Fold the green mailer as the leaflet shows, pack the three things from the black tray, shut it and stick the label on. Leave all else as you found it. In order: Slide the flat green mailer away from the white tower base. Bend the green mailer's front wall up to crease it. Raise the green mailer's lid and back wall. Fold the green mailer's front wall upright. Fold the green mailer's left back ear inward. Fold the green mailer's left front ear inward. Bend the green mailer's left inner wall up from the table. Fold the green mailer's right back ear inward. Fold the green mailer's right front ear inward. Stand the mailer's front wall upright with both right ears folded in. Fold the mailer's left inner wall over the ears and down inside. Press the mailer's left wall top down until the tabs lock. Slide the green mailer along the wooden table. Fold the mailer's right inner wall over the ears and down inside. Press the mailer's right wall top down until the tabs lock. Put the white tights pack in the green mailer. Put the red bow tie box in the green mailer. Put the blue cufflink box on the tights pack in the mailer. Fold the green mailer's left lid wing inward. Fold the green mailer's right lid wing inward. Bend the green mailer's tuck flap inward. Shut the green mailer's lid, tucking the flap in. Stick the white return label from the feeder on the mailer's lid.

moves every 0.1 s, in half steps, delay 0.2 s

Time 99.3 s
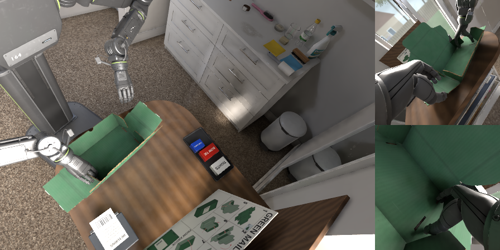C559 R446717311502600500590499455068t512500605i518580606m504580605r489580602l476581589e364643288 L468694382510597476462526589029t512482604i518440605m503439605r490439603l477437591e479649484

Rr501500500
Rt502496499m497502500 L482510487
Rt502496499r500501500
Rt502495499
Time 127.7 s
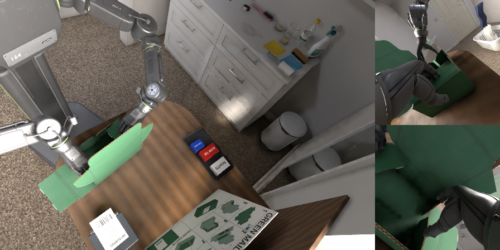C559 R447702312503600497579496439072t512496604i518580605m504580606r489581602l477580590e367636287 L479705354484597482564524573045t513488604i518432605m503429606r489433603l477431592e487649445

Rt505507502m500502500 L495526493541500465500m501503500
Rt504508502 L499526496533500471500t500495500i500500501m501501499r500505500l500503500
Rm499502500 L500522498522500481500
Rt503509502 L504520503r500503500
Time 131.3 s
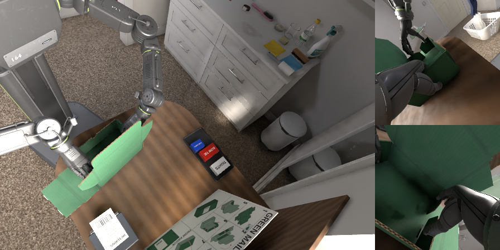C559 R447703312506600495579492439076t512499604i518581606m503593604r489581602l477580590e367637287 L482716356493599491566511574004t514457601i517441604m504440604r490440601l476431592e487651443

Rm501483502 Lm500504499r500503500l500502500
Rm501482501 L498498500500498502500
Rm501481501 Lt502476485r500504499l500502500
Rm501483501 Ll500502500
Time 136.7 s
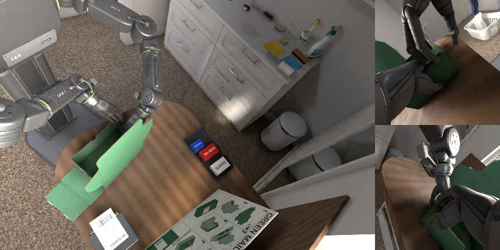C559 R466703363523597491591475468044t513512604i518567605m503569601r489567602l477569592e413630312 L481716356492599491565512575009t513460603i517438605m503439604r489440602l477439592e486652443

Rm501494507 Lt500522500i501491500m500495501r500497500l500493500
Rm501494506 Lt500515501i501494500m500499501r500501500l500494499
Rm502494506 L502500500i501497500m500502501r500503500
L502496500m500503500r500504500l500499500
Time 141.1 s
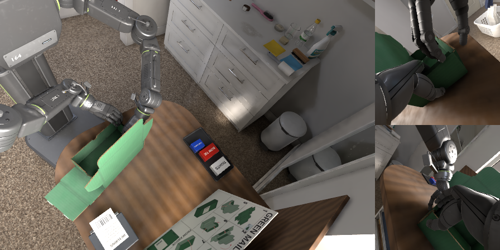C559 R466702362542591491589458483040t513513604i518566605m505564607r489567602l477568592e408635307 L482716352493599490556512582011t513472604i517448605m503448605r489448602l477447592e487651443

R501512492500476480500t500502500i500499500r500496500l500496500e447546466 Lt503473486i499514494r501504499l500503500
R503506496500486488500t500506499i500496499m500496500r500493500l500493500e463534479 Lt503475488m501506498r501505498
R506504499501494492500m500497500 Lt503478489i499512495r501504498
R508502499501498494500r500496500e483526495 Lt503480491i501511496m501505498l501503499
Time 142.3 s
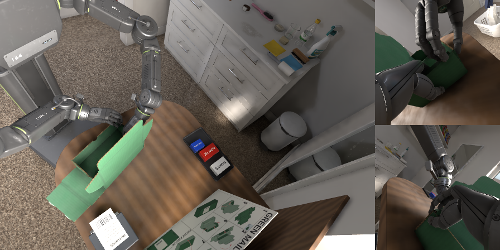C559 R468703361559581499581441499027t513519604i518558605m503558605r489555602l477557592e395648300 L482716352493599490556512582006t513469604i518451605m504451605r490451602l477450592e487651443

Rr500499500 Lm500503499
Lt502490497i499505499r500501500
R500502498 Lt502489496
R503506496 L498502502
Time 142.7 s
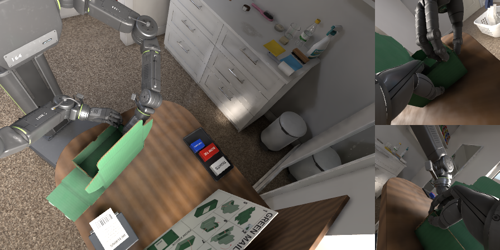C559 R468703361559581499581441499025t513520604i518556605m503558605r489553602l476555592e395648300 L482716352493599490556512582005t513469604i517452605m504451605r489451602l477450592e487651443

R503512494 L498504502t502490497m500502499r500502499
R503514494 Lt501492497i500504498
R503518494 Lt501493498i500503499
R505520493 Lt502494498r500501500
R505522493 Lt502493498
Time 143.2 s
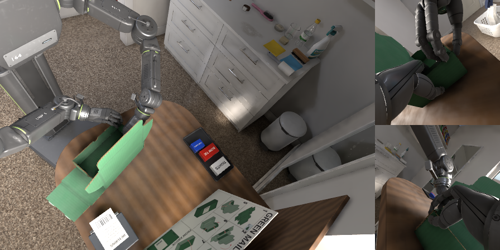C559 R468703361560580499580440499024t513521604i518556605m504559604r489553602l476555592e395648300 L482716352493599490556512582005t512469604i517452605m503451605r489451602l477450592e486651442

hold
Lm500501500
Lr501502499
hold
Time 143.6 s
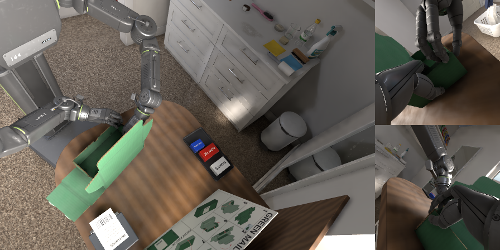C559 R468704361561579499579439499023t513522604i518556605m504560603r489553602l476555592e395649300 L482716352493599490556512582006t512470604i517451605m503451605r489451602l477450592e486651442

hold
R507520493 Lt501497499i500502499r500501500l500501500
Lt500499500i500500501m500500499r499500500l500499500
R505522493 Lt500501500i500499500m500499500r500499500
L500502500t500502500i500498500m500498500r500498500l500498500
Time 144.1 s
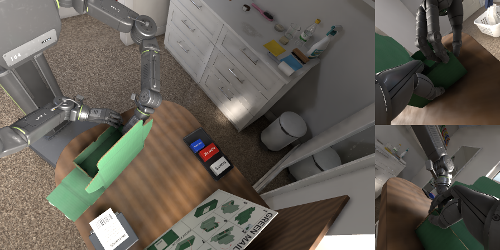C559 R468704361561579498579439499024t514522604i518556605m504561603r489553602l476555592e395649300 L482716352493599490556512582007t512470604i517451605m503451605r489451602l476450592e486651442

L500500500i500497499m500497500r500497500l500497500
Lt501503500i500497500m500497500r500497500l501497500
Lt501506500i500494500m500494500r500493500l500493500
Lt501506500l501493500
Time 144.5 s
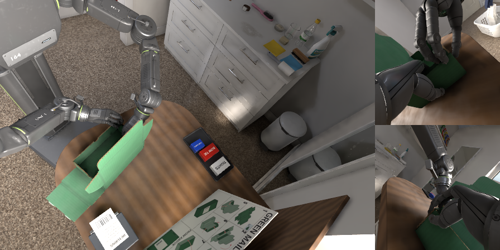C559 R468705360561579498579439499023t513524603i518556605m503564605r489553602l476555592e394649300 L481716353493599490556512582012t512473604i517448605m503448605r489448602l477447592e486651442

Lm500496500l500495499
hold
Li501499500
hold
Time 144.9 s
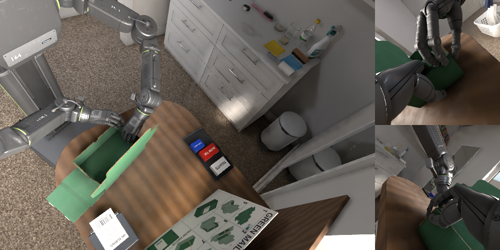C559 R468705360561579498579439499023t513524603i518556605m503564605r489553602l476555592e394650300 L481716353493599490556512582023t513478604i518443605m503442605r489442602l477440591e486651443

hold
hold
L498500500
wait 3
R500510498 L501500496t500496500i500504500m500505500r500505500l500505500
R500506500501502504500 L503500494
R498504500t499500500i500501500m500492500r500502500l500502500e496506499 L503500492500502500500i500504500m500505500r500505500l500505500
R496502499t499495501i500504500m500496500r500507500l500506500 L503500492t500497500i500504500m500505500r500505500l500504500
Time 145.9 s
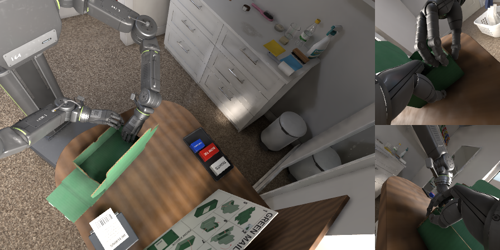C559 R468705360561580498580439499023t513524603i518556605m503564605r489553602l476555592e394650300 L481716352493599490556512582018t513476604i518445605m503446605r489445602l477444591e486651442

R494500499t499491501i500507501m500499500r500509500l500509500 L503500494i500504500
R494496499t499493501i500505500m500498499 L501500496t500497500m500502500r500502500
R494470499t499489500i500508500m500503499r500510500l501509500 Lt500499500
R493442495502502502500t500488500i500511500m500510499r500512500l500513499 Lt501490497i499505498m500503499r500505500l500506500
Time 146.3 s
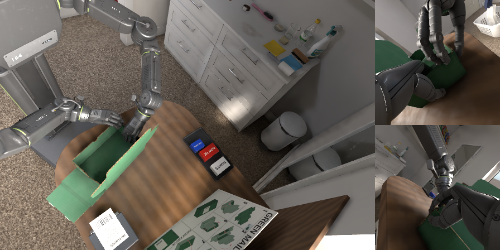C559 R468705360560580498580440498034t513517604i518562605m503565606r489561602l476563592e394650300 L482716351493599490556512582011t513473604i518450605m503450605r489450602l477448591e486651441

R488428474502506511500t500484500i500516500m500516500r500515500l500514498e484440475 Lt502480492i499511496m500506497r500500499l500501500
R481432448502512523500t500487500i500513500m500513500r500513500l500510498e470422464 Lt502482493r500505500l500505500
R473450420504516533500e456408460 Lt501485494r501504498l501501500
R468466403505520540500m500502500l500503499 Lt501487495r501503499
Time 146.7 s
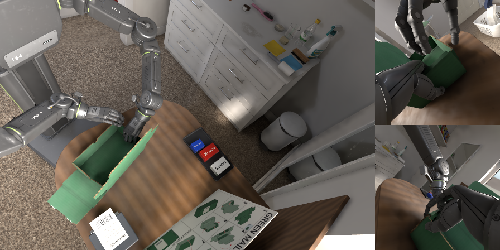C559 R466696356556583497583444496064t512501605i518578605m503579605r489577602l476578590e391643296 L482716351493599490556512582004t513469603i517451605m503452604r489451602l476451592e486651441

R466478392505522541500 Lt501487495i500508497m501504499r501504499l501501500
R463482388505524543500e434418470 Lt500489496i500507497r500502499e498502500
R460486383506524544500e431422476 Lt500491497i500506498m500503499e501496496
R457488377508524544500e428426481 Lt499492497i499505498m500502499r500502499
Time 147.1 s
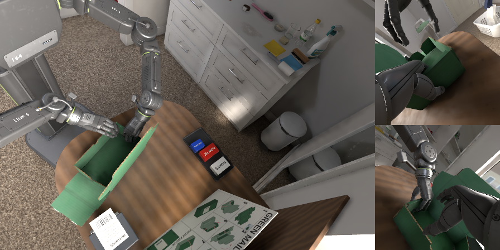C559 R461692340535593495592464484070t512498604i518580605m503581605r489581602l476581589e381629290 L482716351493599490556512582005t514469603i518452605m504452605r490453602l477452592e486652441

R455492374511524543500e420448482 Lt499494498i499504499r500501500
R454494372511522541500e423464486 Lt499495498i500503499
R452496372511522539500e425482489 Lt499495499m500501500
R452496378510520536500e438488493
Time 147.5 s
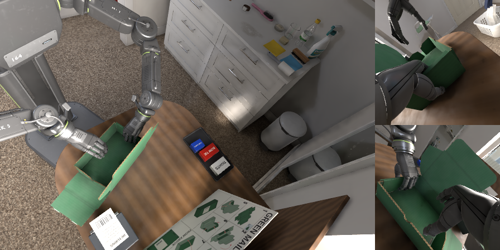C559 R453691320512599497595488471070t512498604i518580605m503581605r489581602l476581589e369620287 L482716351493599490556512582006t513470603i517451605m503452605r489453602l477452592e486651441

R463498412508516526500e460498497 Lt499493498i500504499
Re482500499 Lt499494498m500502499
R491498484
Lt499496499i500503499
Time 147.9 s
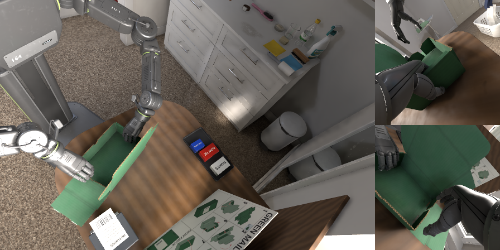C559 R446691304496600502592504462070t512498604i518580605m503581605r489581602l476581589e360618286 L482716351493599490556512582006t513470604i518451605m503452605r489453602l477452592e486651441

R498498500500500502500 Lt499497499
R498500502 Li500502500m500501500
Lt499498500
hold
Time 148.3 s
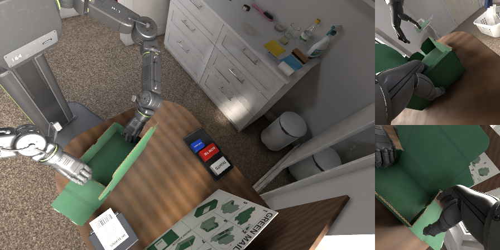C559 R446690304495600502592505462070t512498604i518580605m503581605r489581602l476581589e360618286 L482716351493599490556512582006t513471604i518451605m503452605r489453602l477453592e486651441

Lt499499500
Li499501500
R499500504 L497498504t499500500
hold
Li500500499r499500500
L499500504r500499500
R500498502 Lm500499500r500501500
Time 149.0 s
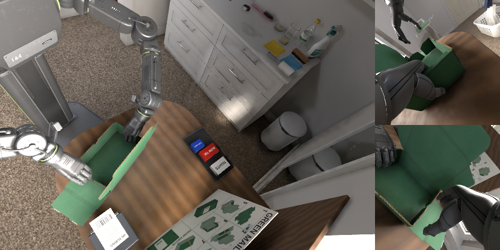C559 R446691304495600502592506462070t512498604i518580605m503581605r489581602l476581589e360618286 L482716351493599490556512582008t513472605i517451605m503452605r489453602l477453592e486651441

hold
Lr500501500
R510504500498502498500t500497500i500504500m500503500r500504500l500503499 Lt500500499
R529516499497504495500 Lt501500500r500499500
R543526495495506491500m500503500 Lt500501500i500499500l500499500
R552534495495508491500 Lt500501500i500498500m500498500r500498500l500498500
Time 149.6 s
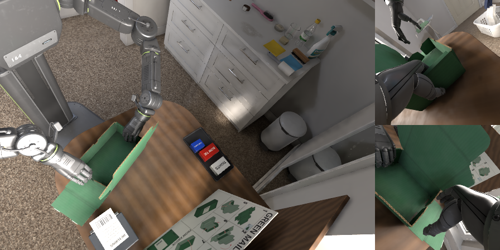C559 R446691304495600502592505461074t512496604i518583605m503582605r489583602l476582589e361619287 L482716351493599490556512582009t512472604i517450605m503451605r489453603l477453592e486651441

R546538494495508491500
R529542497 Lt500501500m500499500
R514540498i500499500m500499500r500499500
R504534501 L498498502
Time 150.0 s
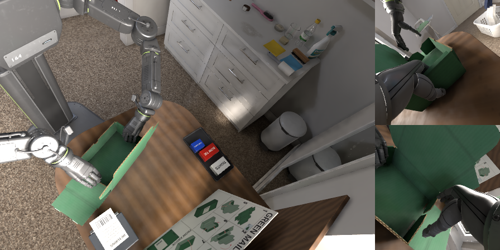C559 R454696302499600500591500457077t512495604i518584605m503584605r489584602l477583589e369623287 L482716351493599490556512582013t513474604i517448605m503449605r489450603l477451592e486651441

R500526500t500502500r500497500l500499500
R498518500498498498500t501510502i500496501m500498500 Lr500500499
R498516500t501521501i499490501m500495500r500496500l500498501 Lm500501500
R498516500t502535498i499482501m500492500
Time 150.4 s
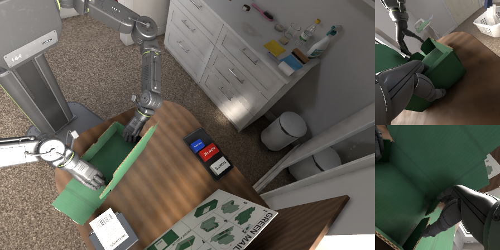C559 R456701302501600499590499457075t512495604i518583605m503582605r489582602l477581589e370625287 L482716351493599490556512582014t513475605i517448605m503449606r489450603l477451592e486651441

R498516500t502536494i499482500m500491500r500496500l500499500
R498518498500498498500t503534493i500485499m500490500
Rt501514496i500493498m500493500 Li500501500m500501499
Rt499478503i501506499m500495502r500491500l499495501
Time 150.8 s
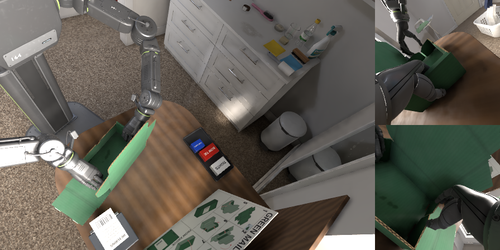C559 R456702302501600499591498458028t513528603i517564606m503573604r489578602l477579590e370626287 L482716351493599490556512582014t513475605i517448605m503449606r489450602l477451592e486651441

Rt498469505i501514500m500501503r500497500l500499501
Rt499471503i501516500m500505503r500502500l500501500 Lt499499500i500502499m500502499
Rt499479500i500510500m500507502r500505500
R493514503t500477500m500508502 Lt500499500
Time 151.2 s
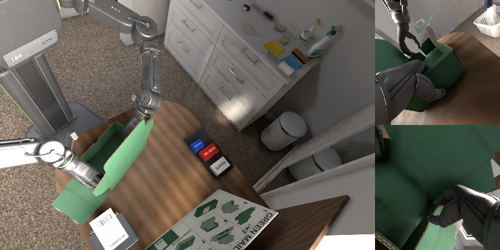C559 R456702302503600498591496459038t513520604i518570605m503571605r489573602l476577591e370627287 L482716351493599490556512582014t513475605i517448605m503449605r489450602l477451592e486651441

Rt502476499m500509501 Lr500500501
Rt501490499m500510501
Rt500502500
R500500500500500500500m499510502 Lm501501500
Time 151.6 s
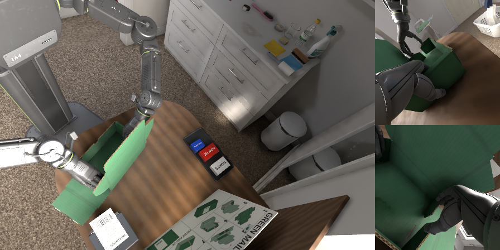C559 R456703302503600498591496458065t513497604i518577605m504573604r489577602l477576591e369627287 L482716351493599490556512582013t512475605i517448605m503450605r489450602l477451592e486651441

Rt500504501 L500500500
Rm499511502 Li500501500
R500502500 Lm500501500
Rt500501500
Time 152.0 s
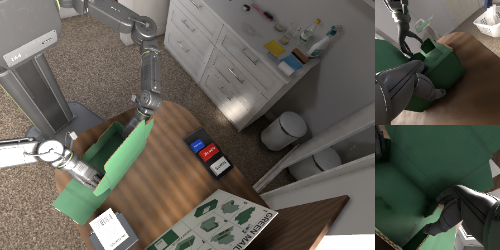C559 R456702302504600498591495458063t513501604i518577605m503577605r489577602l477576591e369627287 L482716351493599490556512582013t513475605i518449605m504450605r489450603l477451592e486651441

Rt500497500i500503500m500509500r500503500l499505498 Lt500498499
R498506500503500505500t500496500i500504500m500509500r500504500l499506498
R496510501505502509500t500499500i500501500m500506500r500501500l500503499 Lm499501500
R496512501m500503500
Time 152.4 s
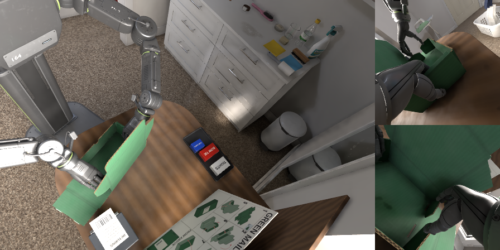C559 R456702302504600498591495458069t513499605i518579605m503583606r489579602l477579590e369627287 L482716351493599490556512582013t513475604i518448605m504450605r489450603l477451592e486651441

R498514500t500501500m500504500l500499501
R498516500t500502500i500498500m500496500r500498500l500498501
R498518500501498504500m500494501 Lt500498500
Rm500493501
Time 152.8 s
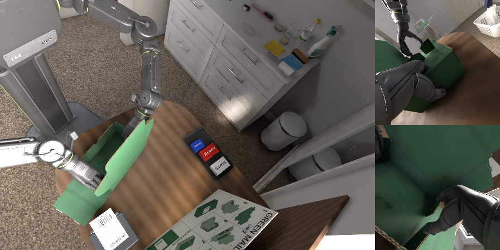C559 R456702302502600499591497458068t513500605i518578605m503584604r489579602l477579590e370627287 L482716351493599490556512582013t513474604i518448605m503450606r489450603l477451592e486651441

Rt500502500i500499500m500497502 L500498500
R494516501503500505500t500510500i500494500m500495502 Li499501500m501501499
Rt501519499i500489500m500492502
Rt500498500i500501500m500493502
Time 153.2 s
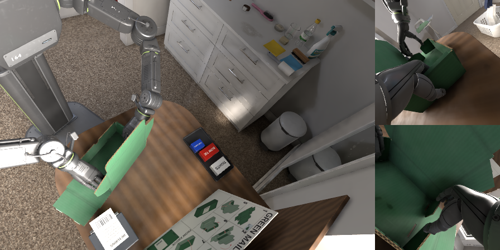C559 R456703302503600498591496459062t513504605i518575605m503583603r489577602l477578591e370627287 L482716351493599490556512582013t513474605i517448605m503450606r489450603l477451592e486651441

Rm500492502 Lm500501499
Rm500491503 L500500500
Rm500490503 Li501501500
Rm500489503 L502500500t499499500
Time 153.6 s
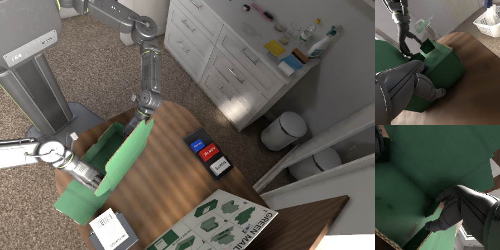C559 R456703301504600498591496459063t513504605i518576605m503583603r489577602l477578591e369627287 L482716351493599490556512582013t513474605i517448605m503449605r489450603l477451592e486651441

Rm500488503 L505500497m500501500
Rm500487502 L509500495i500502499
Rm500486502 L511500494
Rm500485502 L513500494
Rm500484502 L513498494
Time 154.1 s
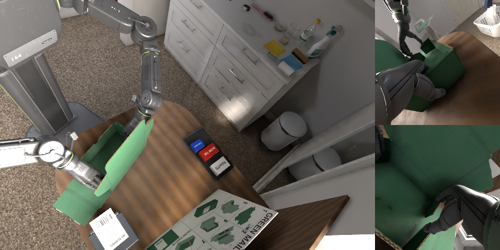C559 R456702301504600498591496459064t513502605i518576605m503582605r489577602l477578591e369627287 L483716351493599490556512582013t512474605i518448605m503449605r489450603l477451592e486651440

Rm501484501 L511498494
Rm501483501
hold
Rt500504500i500498500m500495501
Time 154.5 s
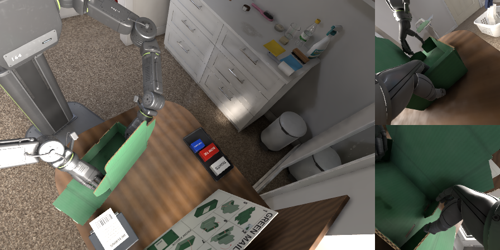C559 R456702301504600498591495459063t513502605i518576605m503580605r489577602l477578591e369627287 L485716350493599490556512582013t512474605i517449605m503449605r489450603l477451592e486651439

Rt500513499i500494500 L500500500t501489497i500503499m500503499r501504499l500502500
Rt500499500i500501500m499505501 Lt502479492i500509497m500505498
Rm499507502 Lt504470486i499514494m501508496
Rm500507502 Li499512495r500504498
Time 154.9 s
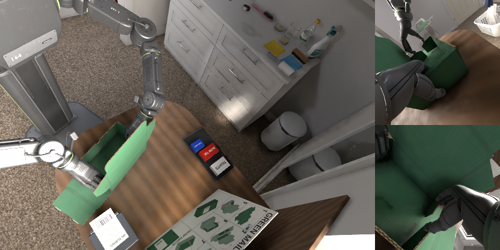C559 R456703302503600498591497458050t513509605i518573605m504571604r489577602l477578591e369627287 L485716350493599490556512582010t513473605i518450605m503450605r489451603l477452592e486651439

Rm500508503 Lt503475489m500505498r500504498
Rm500509503 Lt503476489i500510496
Rm500510503 Lt502478490
Rm500511503 L499500496t502480491i500508497m500504498r501503499
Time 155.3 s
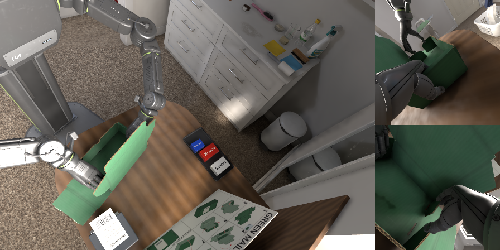C559 R456703302503600498591497458060t513502605i518577605m504572604r489577602l477578591e370627287 L485716350493599490557512582004t513469604i517452604m503453604r489453602l477452592e486651439

R496504499t500502500i500496500m500502503r500496500l500496501 Lt501483493i500506498m501503499r501502499
R498478498t500503500m500500502r500495500 Lt501485494i500505498m501502499
R499452508502498502500i500496500 Lt501486495r500502499
R500434535500494498500t500503500m500499500e498464502 Lt501487496l500501500
R500430571499490494500t500501500r500499500 Li500506498
R499450608497486491500t500510500i500494500m500496500 Lt501487495
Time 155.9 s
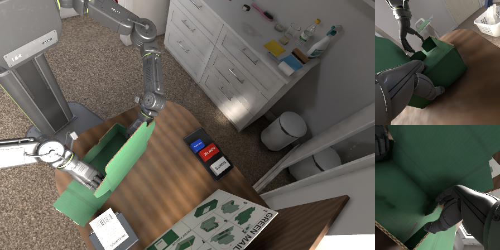C559 R456699302502600499591498459055t513505605i518572605m504573606r489573602l477574592e368624287 L486716349493599491557512582005t513469604i517451604m504452604r490453602l477452592e486652439

R503472631496484487500t500501500i500499500m499500500
R507488643495482485500t500507500i500496500m500498500e562514515 Lt500489496
R509494646495480483500t500497500i500503500m500502500e573518521
R512500642497478483500m500501500e582522529 Lt500488495
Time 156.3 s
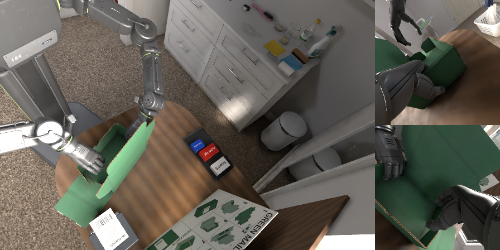C559 R457692318507600497594493465048t513510605i518569605m503570605r489572602l477574592e374623288 L485716350493599490556512582005t513469604i518451604m504452604r490453602l477453592e486651439

R519506635497476481500e582532531 Lt500487495i499507498m500504499l501501499
R527516623498476479500e579542534 Le498502500
R535526612498474477500e575552538 Lt500486495i500508498
R541532603498474475500e568554538 Lt500487495l500499500
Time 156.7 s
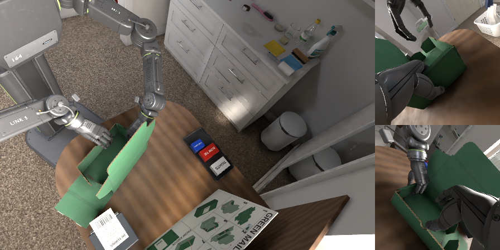C559 R460692340517599496596483477051t513508605i518572605m503571605r489572602l477574592e386627292 L485716350493599490556512582005t513469604i517451605m504452605r490453602l477453591e486651439

R538530586498476477500 Lt500488496i500507498
R524520557499482484500 Lt499490497i499505498m500502499
Lt499492497i499504498
Lt499493498i500503499r500501499
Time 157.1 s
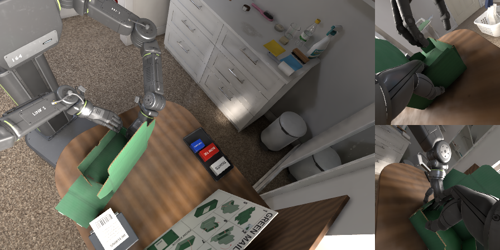C559 R467696356529596497595471491051t513508605i518572605m503571605r489572602l477574592e396635298 L485716350493599490556512582005t513469604i518451605m504452605r490453602l477452591e486652439

Lt499494498m500501499
Lt499493498i500504499r500501500
R500500500
hold
